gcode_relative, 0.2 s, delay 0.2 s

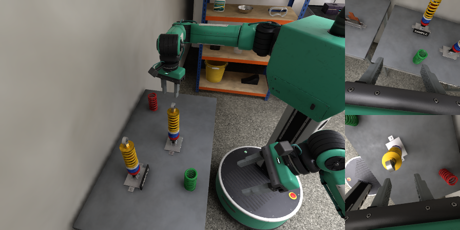R 544 -304 1079, 0 -1 -100, 49 -87 1, 46. L 566 136 1076, 57 -43 -70, -61 -79 0, 76. Base. Camera 872 260 1584, -37 -61 -70, -85 53 -2

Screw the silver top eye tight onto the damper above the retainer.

T1 G91 G1 X-8.0 Y-34.3 Z7.0
T2 G91 G1 X-0.1 Y-0.5 Z0.1
